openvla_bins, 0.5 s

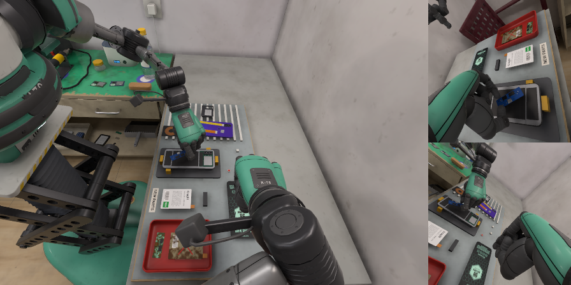R 50 91 398, -7 44 89, 0 -90 44, 0, tips 21 44 80, 17 47 124, 6 44 74, -10 40 66, -22 39 60. L -85 33 603, -5 67 74, -51 -66 56, 6, tips 18 -31 107, 18 -61 108, 7 -44 65, -10 -42 58, -22 -41 52. Base. Camera 538, 6 -65 -75

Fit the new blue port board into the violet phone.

128 128 128 128 128 128 0 128 128 128 128 128 128 128 128 128 128 128 128 128 128 128 112 124 129 132 80 72 0 128 128 128 128 128 128 128 128 128 128 128 128 128 128 128 128 128 128
